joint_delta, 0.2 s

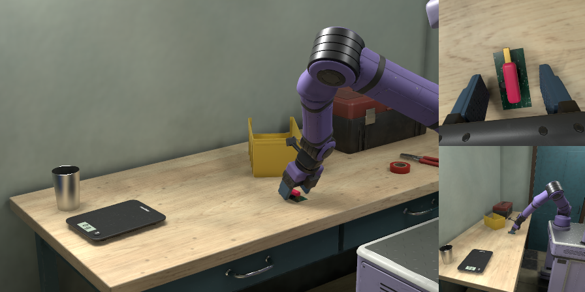R joints 111 -58 125 127 -56 -29 -80, 745 123 24, 50 -1 -87, 0 -100 1, 66. Camera -726 1382 793, 78 -54 -31, -57 -82 -2

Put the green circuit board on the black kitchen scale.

R501500500499498500500460
